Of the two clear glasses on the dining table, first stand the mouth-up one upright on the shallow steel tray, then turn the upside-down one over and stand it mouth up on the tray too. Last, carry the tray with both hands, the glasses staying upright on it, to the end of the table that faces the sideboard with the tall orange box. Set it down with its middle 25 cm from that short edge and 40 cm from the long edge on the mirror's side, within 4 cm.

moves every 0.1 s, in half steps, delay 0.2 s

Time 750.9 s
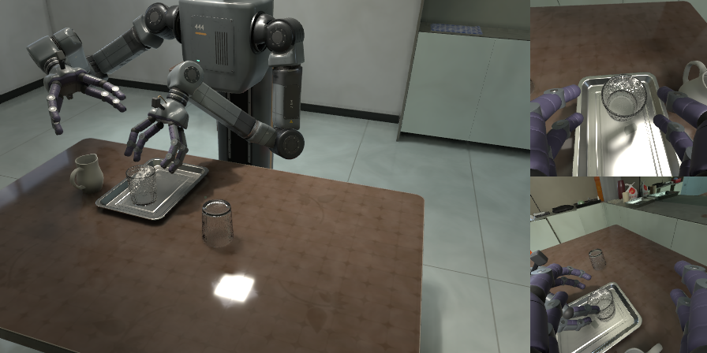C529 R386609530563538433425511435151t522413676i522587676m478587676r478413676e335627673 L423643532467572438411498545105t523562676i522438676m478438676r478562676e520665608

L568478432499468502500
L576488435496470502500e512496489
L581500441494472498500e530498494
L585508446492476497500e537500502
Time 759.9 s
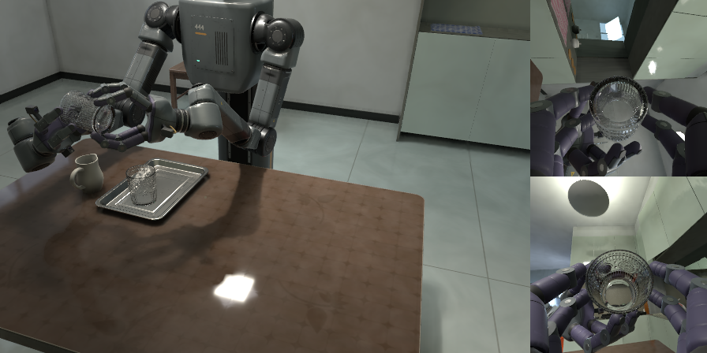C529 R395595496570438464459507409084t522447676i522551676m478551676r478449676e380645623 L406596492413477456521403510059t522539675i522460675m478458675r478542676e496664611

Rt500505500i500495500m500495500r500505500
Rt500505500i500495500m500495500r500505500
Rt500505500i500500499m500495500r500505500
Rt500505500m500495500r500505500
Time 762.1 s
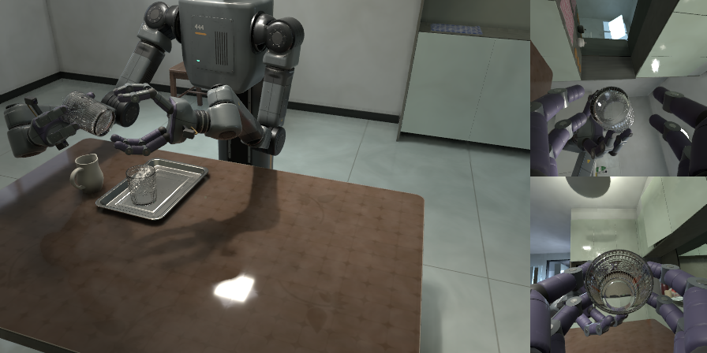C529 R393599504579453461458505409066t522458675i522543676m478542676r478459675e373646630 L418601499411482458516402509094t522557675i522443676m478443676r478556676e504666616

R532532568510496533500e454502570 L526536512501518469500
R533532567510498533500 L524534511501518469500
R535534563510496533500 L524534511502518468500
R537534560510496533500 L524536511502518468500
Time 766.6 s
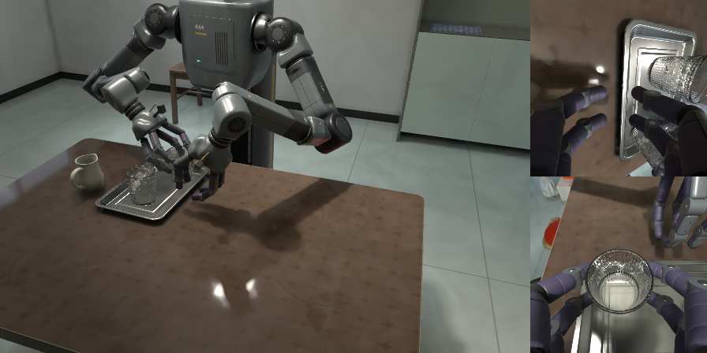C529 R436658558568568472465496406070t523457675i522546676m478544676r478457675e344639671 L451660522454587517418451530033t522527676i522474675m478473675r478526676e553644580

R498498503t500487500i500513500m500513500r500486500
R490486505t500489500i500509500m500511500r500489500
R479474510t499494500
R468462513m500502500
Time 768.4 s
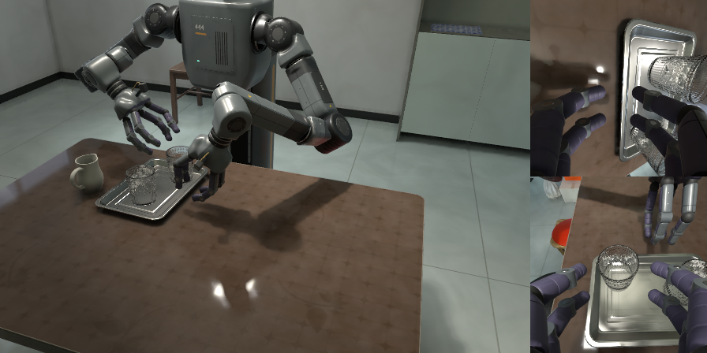C529 R423644562567569473463500407077t522453676i522549676m478549676r478452676e337630674 L451660522454587517418451530035t522527676i522472676m478472676r478527676e553644580

R474506485524520499500t500511500i500488500m500488500r500512500
R476504489526522500500t500511500i500488500m500488500r500512500
R478506493524524499500t500502500i500496499m500496499r500503500
R481508497524524499500t500508498i500487497m500487497r500512497
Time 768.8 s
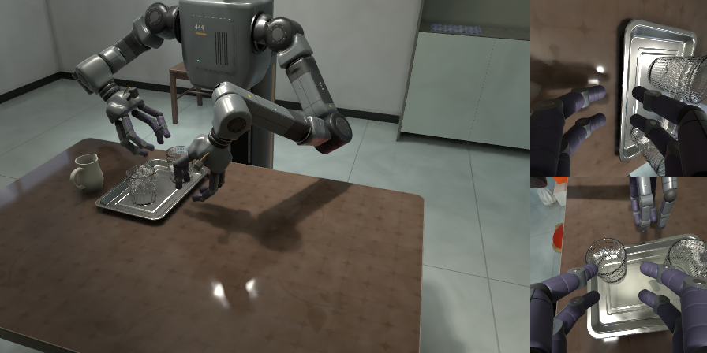C529 R417645559564573477451517414050t522466676i522536676m478535676r478466676e337630669 L451660522454587517418451530035t522527676i522472676m478472676r478527676e553644580

R483506501524526499500t501500500i500499500m500499500r500501500
R486506503523526501500t500508498i500488497m500489497r500511497
R487506506522526500500t500499502i500501502m500502502r500498502
R487506508522526500500t500504499i500494499m500494499r500506499
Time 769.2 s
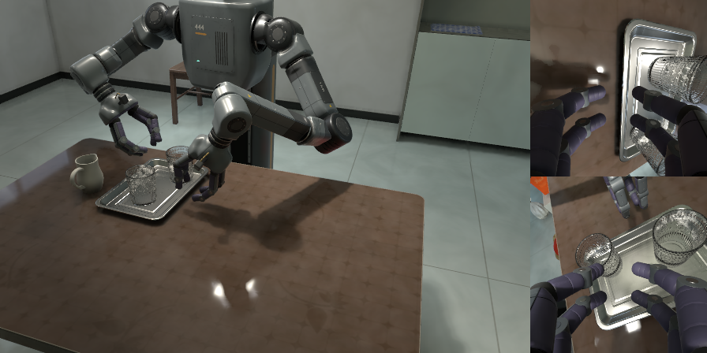C529 R413647558561577480436532430036t522472675i522527675m478527675r478474674e336629669 L451660522454587517418451530035t522527676i522472676m478472676r478527676e553644580

R490506512522528500500t500498501i500504502m500504502r500496502
R491506513520528499500
R493506515520528499500t500498501
R495504516520528499500
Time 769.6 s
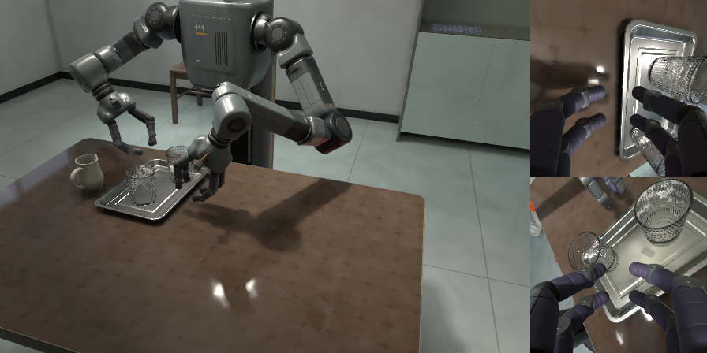C529 R410648560557580480425541449030t522475675i522524675m478524675r478477675e336628670 L451660522454587517418451530035t522527676i522472676m478472676r478527676e553644580

R495506516520528499500
R495506518520528499500 L499500502
R496506521520528499500 L496500502
R497506522519528500500 L490500505
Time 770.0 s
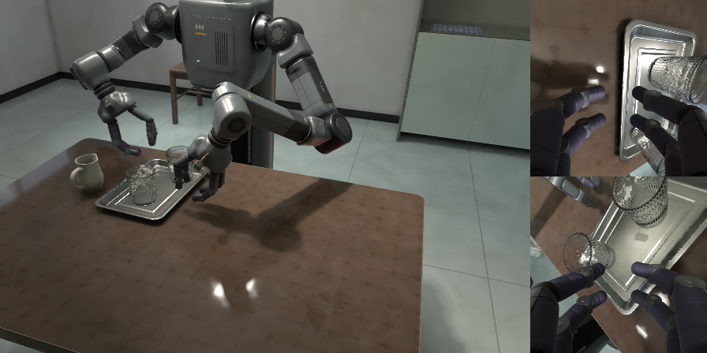C529 R409650564553582481416549477035t522473676i522527676m478527676r478473676e334626674 L451660522454587517418451530035t522527676i522472676m478472676r478527676e553644580

R497506522519530500500 L484498506
R497506522519530500500 L478498507
R497506522519528500500 L475498510
R499514521517526499500 L474498511
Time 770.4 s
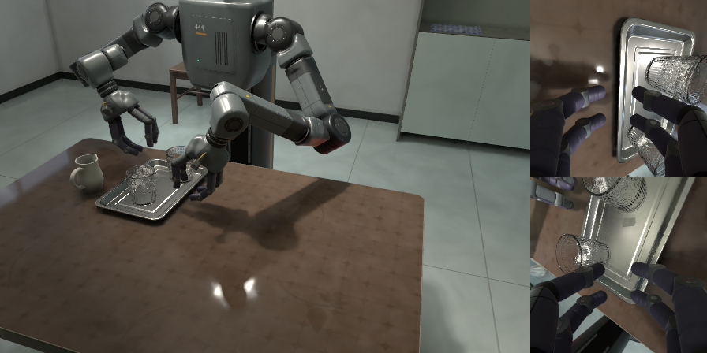C529 R408651568550585481414551501035t522473676i522527676m478527676r478473676e333625676 L449660523454587517418451530035t522527676i522472676m478472676r478527676e552644580

R500526519514524500500 L477498509
R499534516512518500500 L481500507
R499532509506508499500 L487500506
R501526503 L491498503
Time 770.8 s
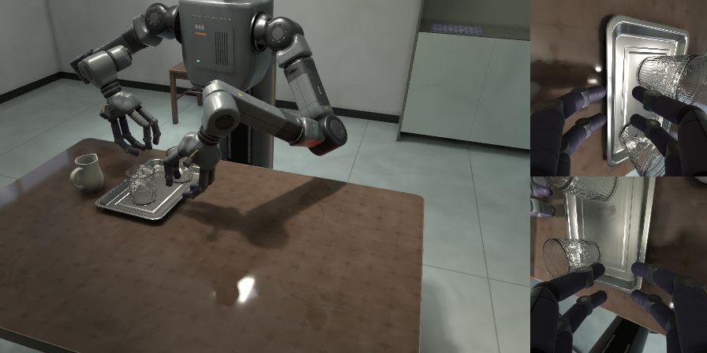C529 R407655573546587483417549527035t522473676i522527676m478527676r478473676e333623681 L443660525455587517418452530035t522527676i522472676m478472676r478527676e548645578

R500512500500500500500
L500500500
hold
hold
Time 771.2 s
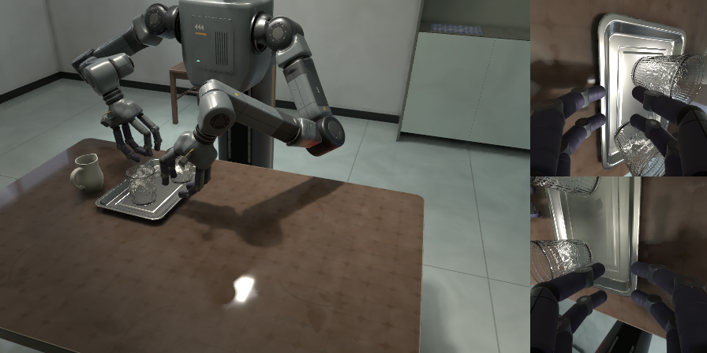C529 R407660574546587483418549530035t522473676i522527676m478527676r478473676e333624682 L441660526454587517418451530035t522527676i522472676m478472676r478527676e548646578

R500514500 L500514500
R500526500 L500526500
R502530501 L500530500
R502528501 L500528500
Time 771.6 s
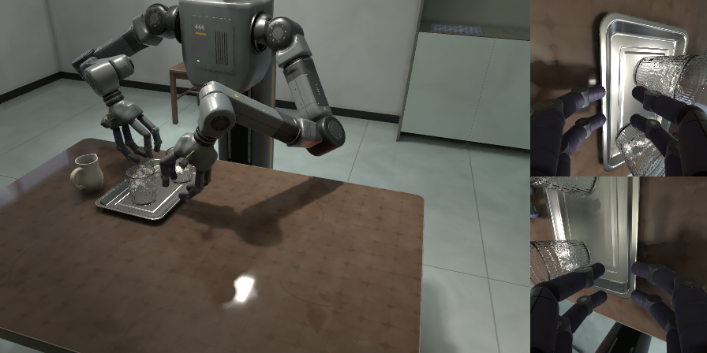C529 R407662574546587483418549530035t522473676i522527676m478527676r478473676e333624683 L441662526454587517418451530035t522527676i522472676m478472676r478527676e548646579

R500522500 L500522500
R500516500500502500500 L500516500
hold
R500502500
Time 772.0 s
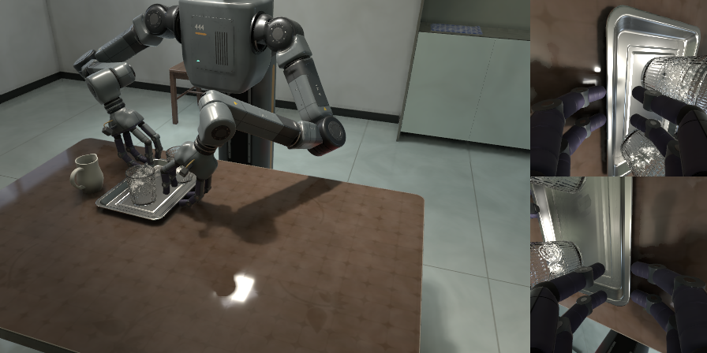C529 R407668574546587483418549530035t522473676i522527676m478527676r478473676e334625684 L441668526454587517418451530035t522527676i522472676m478472676r478527676e549647581

hold
hold
R499502502t500505500i500495500m500495500r500505500 L502504501t500495500i500506500m500504500r500496500
R499506502 L502506501
R497508501i500495500 L503506499t500495500m500504500r500495500
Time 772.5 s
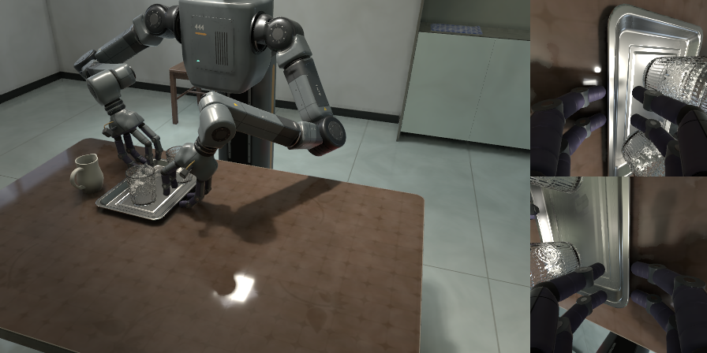C529 R407668574546587483418549531035t522473676i522527676m478527676r478473676e334625684 L441668526454587517418451530035t522527676i522473676m478472676r478527676e549647581

R497506501t500505500i500495500m500495500r500505500 L501508498t500495500i500506500m500504500r500495500
R497508501i500495500m500496500r500505500 L501508498t500495500i500505500m500504500r500496500
R500510500t500504500i500495500m500496500r500505500 L501510498500502500500t500495500i500505500m500503501r500495500
R500510500t500504500i500496500m500496500r500505500 L500510500t500495500i500499500m500503501r500495500
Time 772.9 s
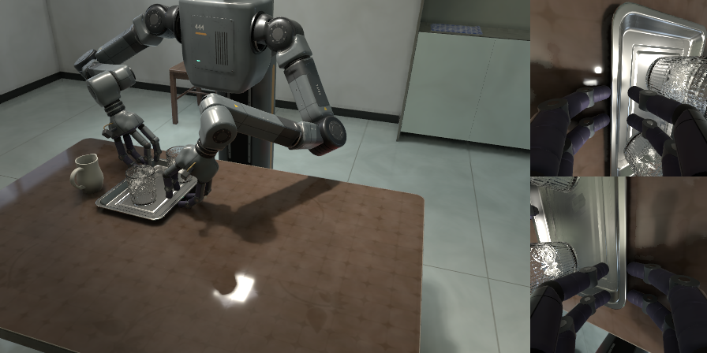C529 R407669574545587483418549531022t522479676i522520676m478520675r478479676e334625685 L442670526454587517418451530020t522520676i522480676m478479675r478521676e549647581

R500510500t500504500i500502501m500497501r500505500 L500510500t500495500m500502501
Rt500504500m500498501r500505500 L499510502t500495500m500502501r500495500
Rt500504500i500505501m500503501r500505500 Lt500495500i500496501m500496501r500495500
Rt500504500m500504501r500500499 Lt500500499r500495500
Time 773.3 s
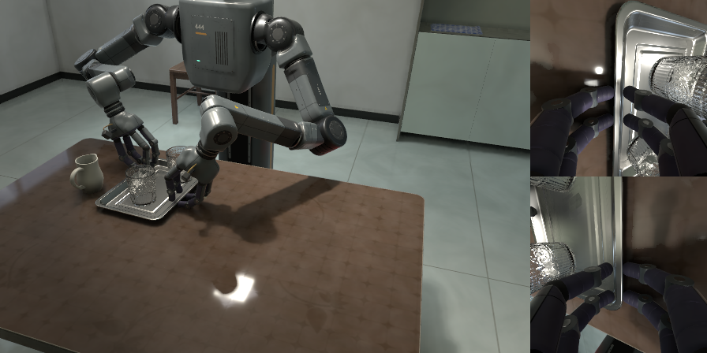C529 R406670574545587483418548530010t522485676i522515675m478514675r478485676e334625685 L442670526455588517418452531009t522513676i522485674m478485675r478516676e550647582

Rt500504500r500499500 Lt500500499r500495500
R500508500t500504498i500496499m500495499r500508497 Lt500498499i500497501m500498501r500499499
Rt500515493i500479491m500478491r500525489 Lt500486495i500513495m500513495r500484492
Rt500525486i500465481m500465480r500539478 Lt500476488i500528486m500529486r500469482
Rt500528483i500462477m500461476r500542474 Lt500470483i500538478m500539478r500459474
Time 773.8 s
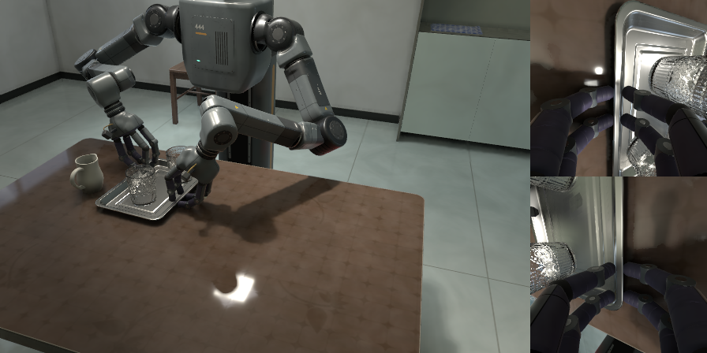C529 R406670574545587483418549530008t522488676i522515674m478514675r478485676e334625685 L442670526455587517418452531009t522513676i522484674m478485674r478512676e550647582

R499504502t500527484i500463478r500540475 L501504498r500461475
R498500503498500496500t500524486r500537478 L505496496500498507500m500536478r500464477
R497494505494500491500t500523487r500536479 L505488496500498514500t500476487m500536478r500465479
R494488506490498489500r500534480 L506480494501500517500i500536478r500468481
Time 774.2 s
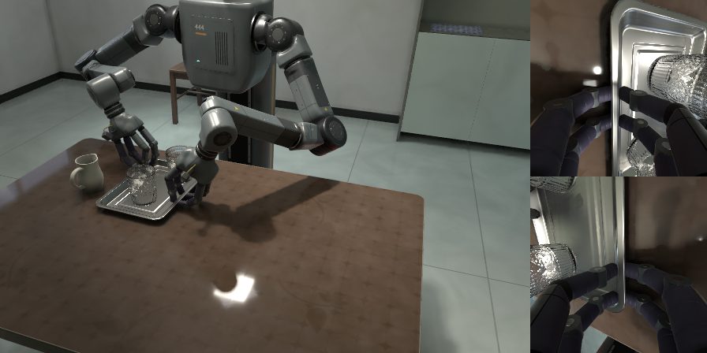C529 R407671574547586482419551530000t522492673i522512673m478511674r478491673e335625686 L441671526453586518419449531000t522505673i522488673m478489673r478506672e551648584

R496486507490498486500 L506476494499500516500
R496488507490500486500 L504484493498500511500
R497490505490500489500
R498492503
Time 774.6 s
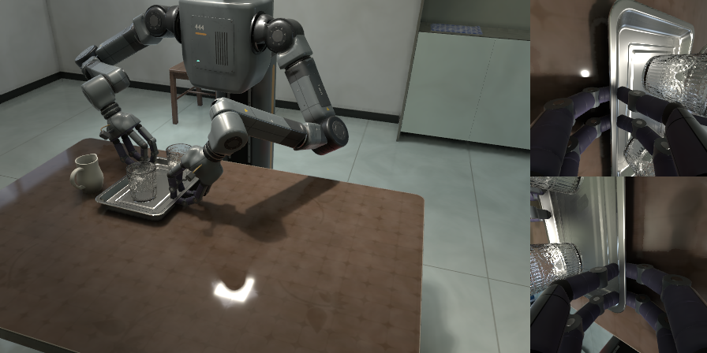C529 R407669574556580477425560526000t522494672i522510673m478510674r478493672e334622691 L441668527442580518426439530000t522505673i522488673m478489673r478505672e552649587

R496494502498500499500 Lt500478488m500536477
hold
hold
R498492503 L503494495501498498500
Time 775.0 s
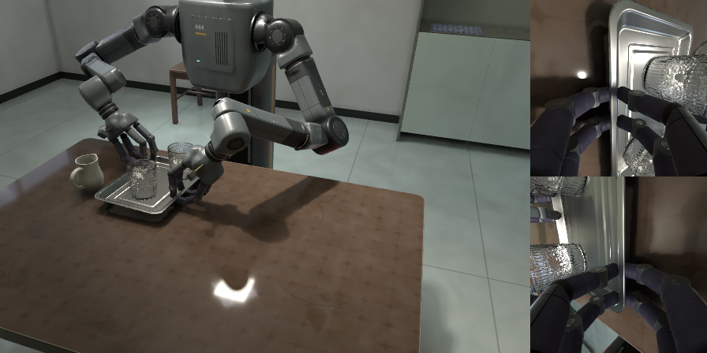C529 R407667574560575474428566524000t522493673i522510673m478509673r478492673e333620694 L441668527441578518428438531000t522505673i522489673m478489673r478505672e553649588

R499486502502498501500 L505490496
R501482496503496502500 L512486493503496499500i500536477r500469481
R504478491503494502500 L518484490503494499500
R510476480502492501500 L529482485501490498500
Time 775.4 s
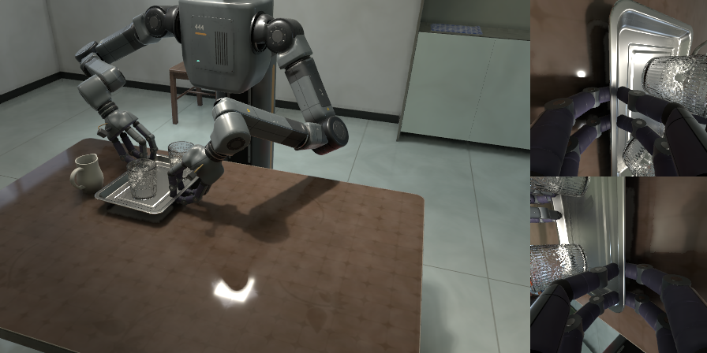C529 R407666574560576475428565524000t522493673i522510673m478509673r478492673e333621692 L441667527440578519428438529000t522505673i522488673m478489673r478505672e553649588

R515478469501488498500t500521489i500465478r500534480 L543480482502486497500t500479488m500536476r500469482
R524484456501482498500 L557482478501482496500
R532488444498478499500 L569484471498478496500
R541494436496476499500 L579490466498478496500
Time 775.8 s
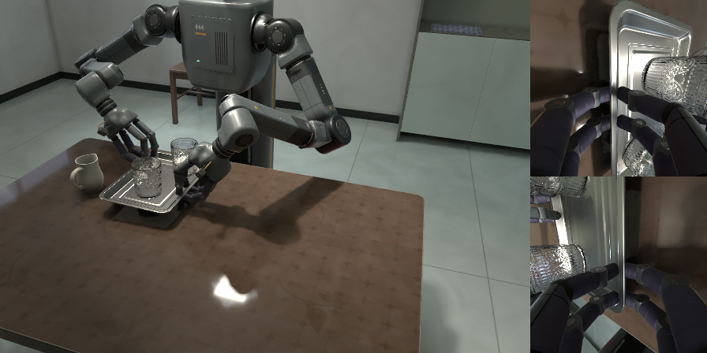C529 R410662568563576482427565520000t522493673i522510673m478509673r478492673e336629680 L448663524439578516425437522000t522505673i522489673m478489673r478505672e557648590

R549498432496478499500 L586492463498478496500
R555498431498480499500 L588494460498478496500r500470483
R559498431497482501500 L589496455499480497500
R564496432497484501500 L588496452499484497500
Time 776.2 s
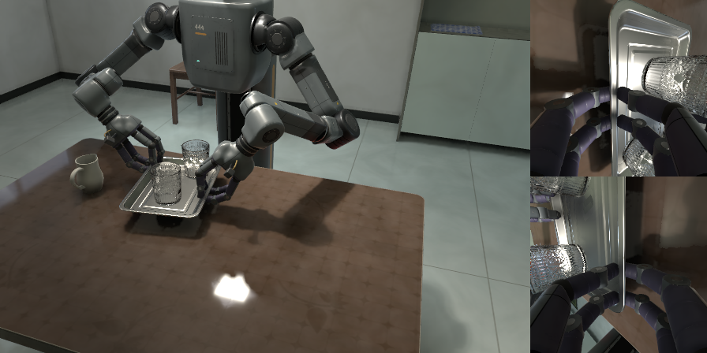C529 R419661556566575491426566508000t522493673i522510673m478509673r478492673e342635663 L463662518439579506422439511000t522505673i522489673m478490673r478506672e564647596

R567496434497488501500 L588496450499488497500
R570496436497492501500i500465477m500464476 L587496447499492497500i500537476m500537476
R573496440 L585496443499494497500
R576496442 L584494440
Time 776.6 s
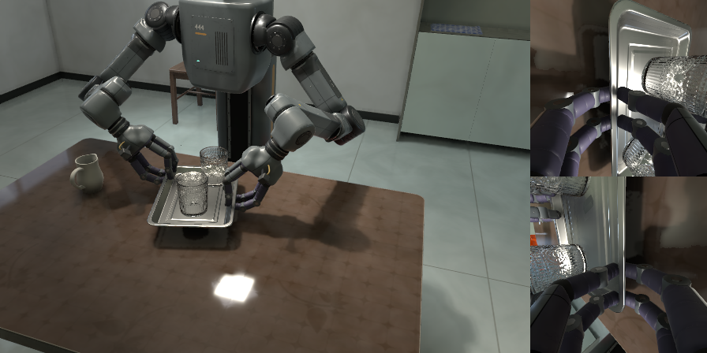C529 R433662541567574499426567499000t522493673i522510673m478509673r478492673e352638641 L481662508439579499421439502000t522505673i522489673m478490673r478506673e568645600

R578496446 L584494437498500496500
R583496449497504501500 L585496436498504496500
R584496452497508501500 L584494433499506497500m500537475r500471484
R585496453497510501500 L582494432499508497500
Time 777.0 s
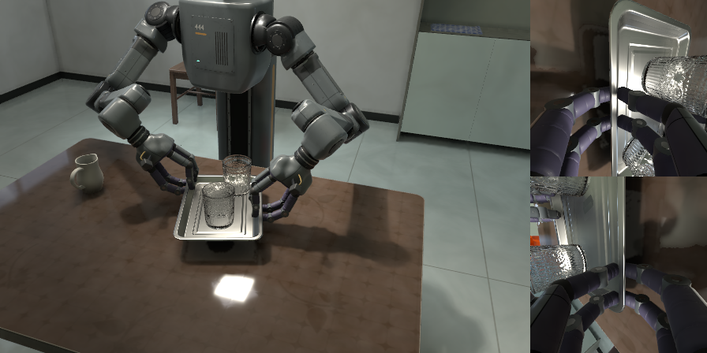C529 R451662528567574500426567498000t522493673i522510673m478509673r478492673e365637625 L499662495439579498421439501000t522505673i522489673m478490673r478506673e570641596

R584496455497510501500 L580494433497508498500
R583496456497510501500r500533481e553486458 L579494434497508498500
R585496457497510501500e554482461 L579494434498508496500
R585496457496510499500 L577492436498508496500
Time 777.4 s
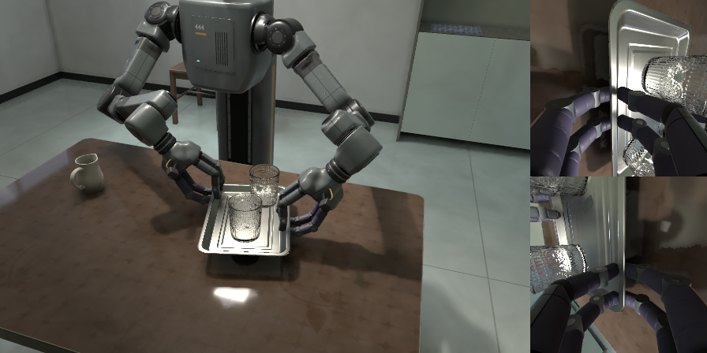C529 R472662515567574495426567504000t522493673i522510673m478509673r478492673e381635612 L518662480439579503421439507000t522505673i522489673m478490673r478506673e571632582

R581496460496510499500 L575492439496506495500
R577500462496508499500 L573492443496506495500
R572504466497506498500 L568494447497506493500
R563508469497506498500 L561500454497504493500i500537475m500537474r500472485
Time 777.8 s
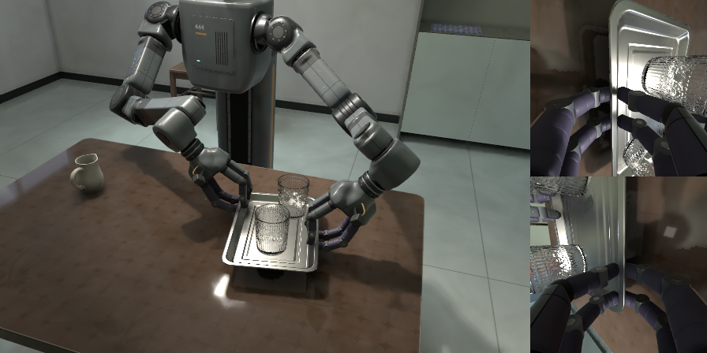C529 R491662505567574490427568508000t522493673i522510673m478509673r478492673e395631604 L535662466440580507421440513000t522505673i522489673m478490673r478506673e566621568

R551512476497506501500 L550508463496502495500
R537514483498504503500 L539512473497502493500
R525512490500502507500 L529516481
R513512494502500511500 L518518488499498494500
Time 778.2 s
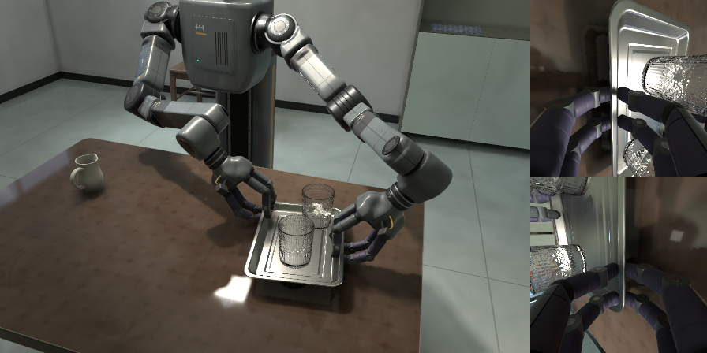C529 R504665499567573486428568511000t522493673i522510673m478509673r478492673e405628601 L545663458441580508421441516000t522505673i522489673m478490673r478506673e561614559

R506512499505500515500t500520489i500464476m500464475e517474485 L510518492502498494500
R502508501504500517500e512470482 L506514494501500491500
R499504502502500518500e511468483 L503508495499500490500
R498504503504500517500 L502504497498498489500
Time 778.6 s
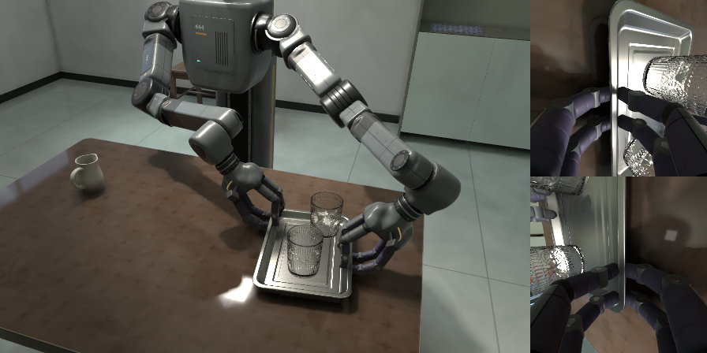C529 R508669497561578488423562514000t522493673i522510673m478509673r478492673e412622597 L549669456443582510420442516000t522505673i522489673m478490673r478506673e555609553

R497502505503500514500e506474487 L504502498499498490500t500480489i500538474m500538474r499473486
R497502505502500511500m500463474r500532482 L504498498499498490500
R494500501501500510500e499478490 L505498496
R495500504
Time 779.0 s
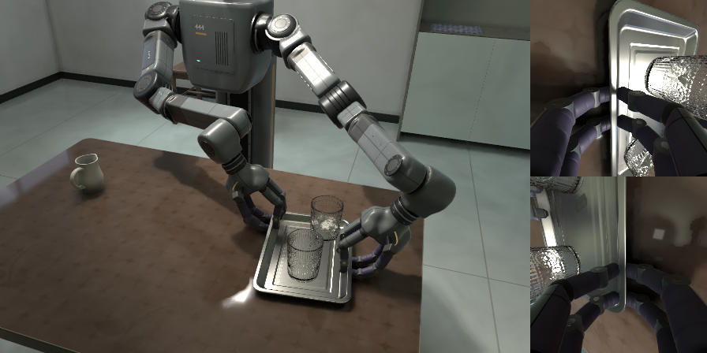C529 R508670497554583490418555515000t522494673i522510673m478509673r478493673e414618595 L549671456446584510418445516000t522505673i522489673m478490673r478506673e555610554

hold
hold
Lr499474487
Rt500519490i500463475m500463475r500531484 Lt500484492i500530482m500530482r500480491
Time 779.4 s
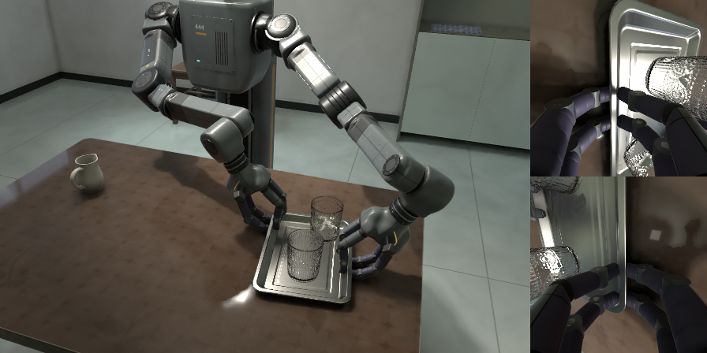C529 R508671497553584490417554515000t522494673i522510673m478509673r478493673e414616594 L549671456447584510417446516000t522505673i522489673m478490673r478506673e555610554

L505496496500500493500t500495498i500511495m500511495r500493498
R495498504 L505494496499500490500t500501500i500499500m500499500r500501500
L506492494499500487500t500502500i500498500m500498500r500502500
L506492494497498486500t500502500i500497500m500498500r500502500
L508490491497498486500t500503499i500497499m500497499r500503499
L510488488496500483500t500515501i500486501m500486500r500515501
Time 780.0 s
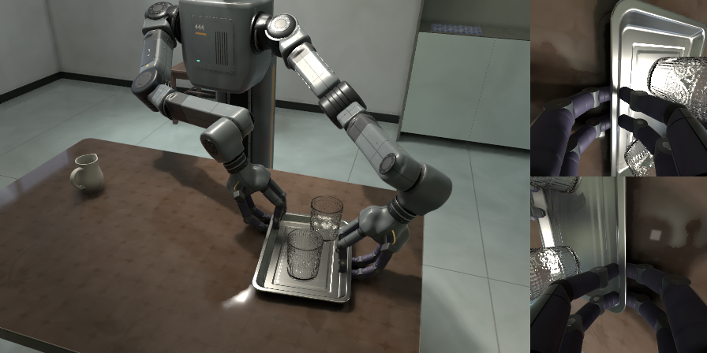C529 R508671497553584490417554515000t522494673i522510673m478509674r478493673e414616594 L549671456450586510415450516002t522508674i522487674m478487674r478508673e555611554

L513486484496500483500t500519501i500482501m500482500r500519501
Ri500463474m500462473r500530484 L515488488498500482500t500517502i500486502m500485502r500518502
L517494492496500481500t500506501i500496501m500496501r500508501
L519498496496500483500i500502501m500502501r500501501
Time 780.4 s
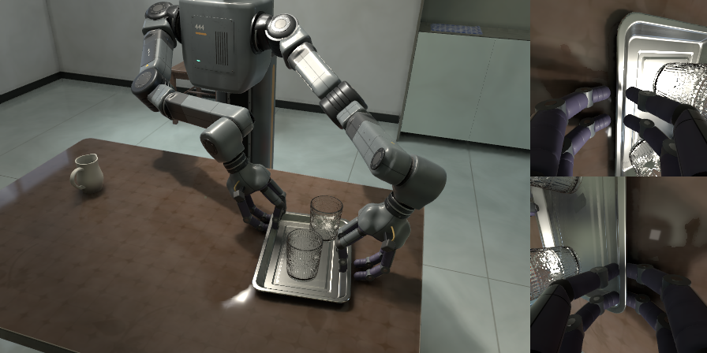C529 R508671497552585490417553515000t522494673i522510673m478510674r478493673e413616594 L552669453460591507410460516027t522522675i522475675m478476674r478521674e556610554

L516502498499500487500t500498500
L507504497498500492500i500502500
Lr500499500
hold
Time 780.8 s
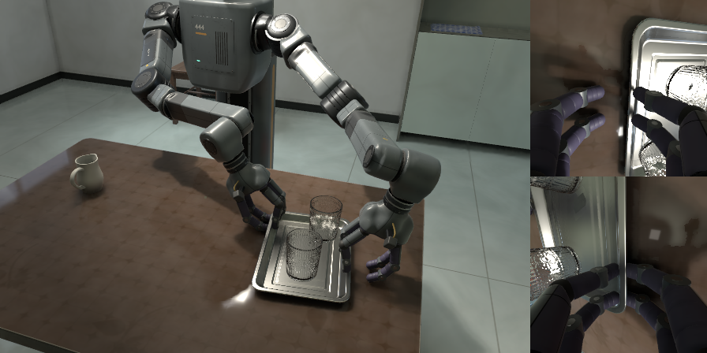C529 R508671497552585490417553515000t522494673i522510673m478510673r478493673e413616594 L557669452473596506406472517037t522528676i522472676m478472676r478529676e557610555

hold
R500500500501500506500t500509496i500479489m500479489r500516494 Lr500498500
R501498498502500508500t500499500i500499500m500499500r500501500e508476491
R502496501502500508500t500499500i500501500m500501500r500499500
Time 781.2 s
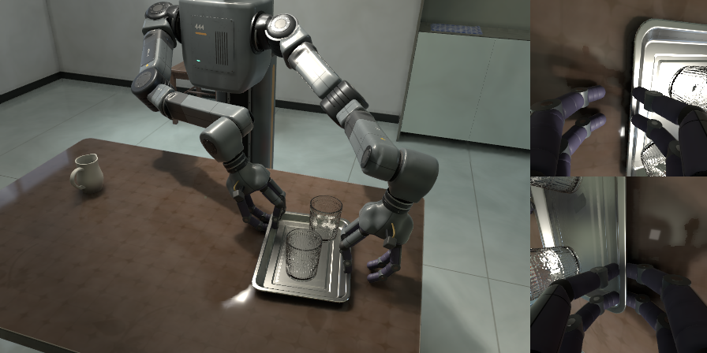C529 R508671497552585490417553515000t522494673i522510673m478510674r478493673e413616594 L557669452473596505405473517036t522528676i522472676m478472676r478529676e557610555

R502494504502500508500t500497500i500501499m500501499r500497500e501478491 Lr500498500
R500492507t500497500i500501499m500501499r500497500 Lr500497500
R497490508t500490501i500507500m500507500r500490501
R495490511t500482502i500516501m500515501r500482502
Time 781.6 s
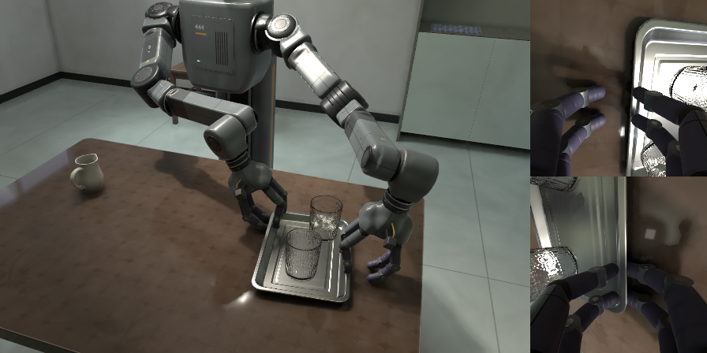C529 R508670498548587491414549516003t522491673i522514674m478513675r478490673e414612593 L557669452473596505405473517036t522528676i522472676m478472676r478529676e557610555

R495492511t500485502i500518501m500517501r500483502
R496492509i500516501m500515500r500490502 Lr500496500
R496496507t500497501i500504501m500505500
R498498503i500497501m500498501
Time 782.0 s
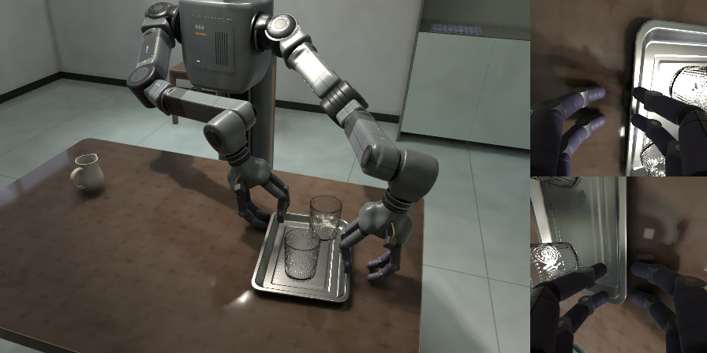C529 R507668500548587491414548516035t522474675i522529675m478528676r478474675e411612593 L556669452473596505405473517036t522528676i522472676m478472676r478528676e557610555

hold
R500500500i500496500
Rm500498500
R498496499t500495500i500503500m500504500r500496500 L503502499t500504500i500496500m500495500r500501499
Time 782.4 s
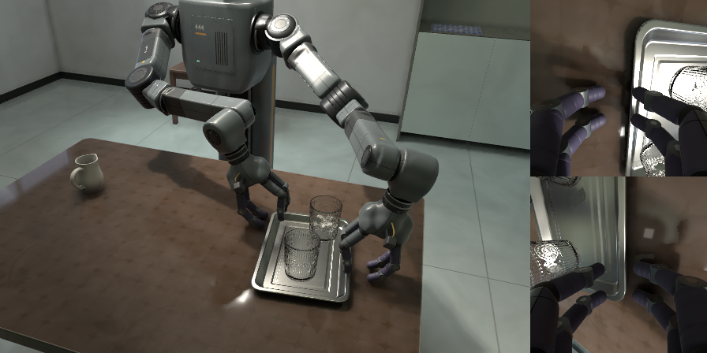C529 R507668501548588491414548516037t522472676i522529676m478528676r478472676e409613593 L556668452473596505405473517036t522528676i522472676m478472676r478528676e557610555

R494480501t500488500i500511500m500512499r500488500 L506484499t500512500i500488500m500488500r500510499
R489460502i500511500 L510462499r500513499
R481438504 L518438498i500492500r500511500
R474424507m500503500e467474493 L525424497r500505500
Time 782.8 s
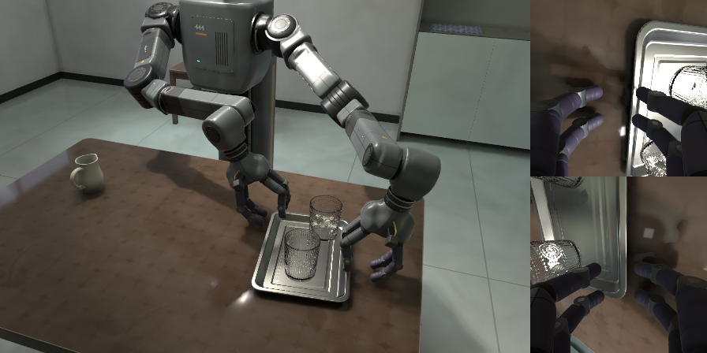C529 R505663501547588491414548516054t522463676i522536676m478537676r478464676e407612592 L558665451473596505405473517055t522537676i522463676m478463676r478535675e557609555

R465418506 L532416495
R461416508 L536414492
R462420507 L535420494
R468430505 L532430495
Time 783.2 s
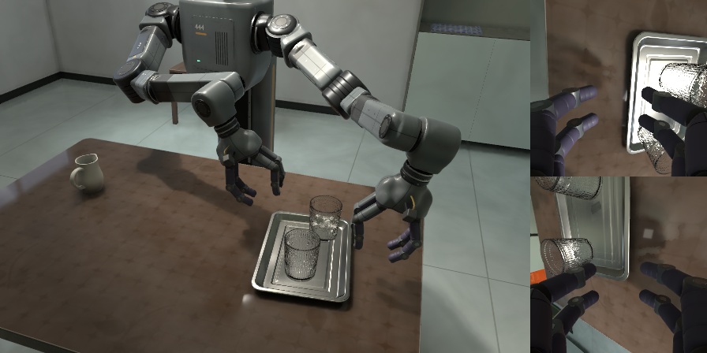C529 R498645502548587491414548516059t522461676i522539676m478540676r478460676e399607591 L565647450473596505405473517060t522540676i522461676m478461676r478540675e556599551

R477448506 L522448495
R483466504 L514464497
R492482502 L508482498499500497500
hold
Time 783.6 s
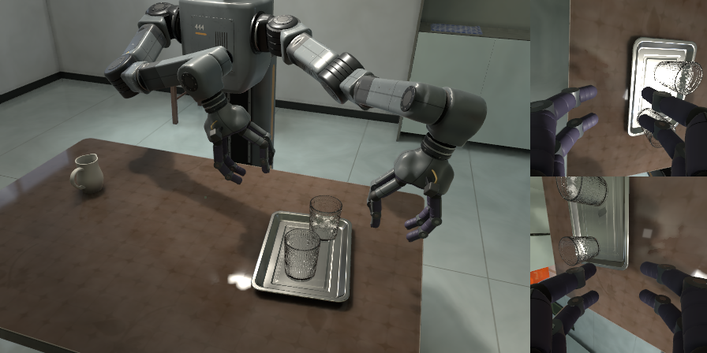C529 R493634503548587491414548516060t522460676i522539676m478540676r478460676e395604591 L570635449473596505405472517060t522540676i522461676m478460676r478540675e553589547

hold
L500500500
hold
hold
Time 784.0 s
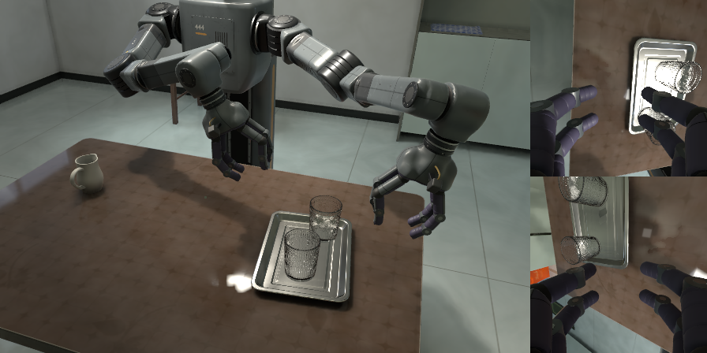C529 R492633503548588491414548516060t522460676i522539676m478540676r478460676e395603591 L571634449474596505405473517060t522540676i522461676m478460676r478540675e552587547

R500500500
hold
hold
hold
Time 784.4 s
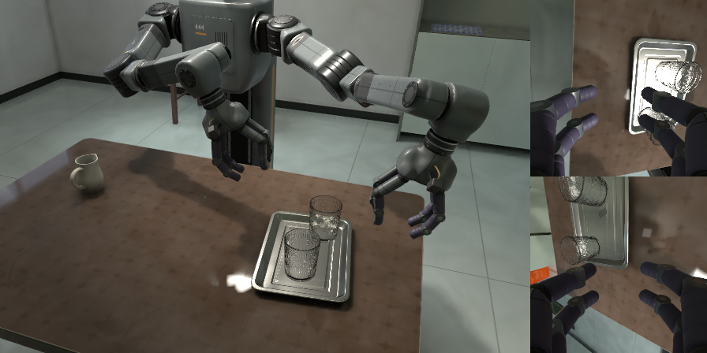C529 R492633503548588491414548516060t522460676i522539676m478540676r478460676e395603591 L571634449474596505405473517060t522540676i522461676m478460676r478540675e552587547

hold
hold
hold
hold
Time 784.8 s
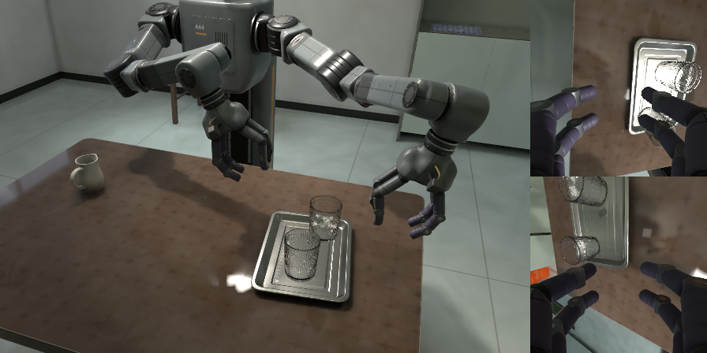C529 R492633503548588491414548516060t522460676i522539676m478540676r478460676e395603591 L571634449474596505405473517060t522540676i522461676m478460676r478540675e552587547

done
